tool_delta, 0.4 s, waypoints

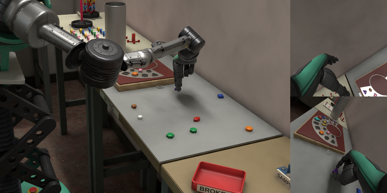R 126 521 1213, 0 100 2, -6 -2 100, 8, tips 15 29 124, 16 60 126, 6 44 70, -10 41 62, -21 40 56. L 19 192 1538, 0 100 0, -92 0 -39, 96, tips 15 12 123, 21 -106 124, 4 -106 125, -13 -107 122, -28 -104 102. Base. Camera 563, 1 42 91, 100 -3 0

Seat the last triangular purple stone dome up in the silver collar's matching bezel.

R551584480500500472492t501505499i501496499m500500499r500501498l500501499 L500500500 B500500500
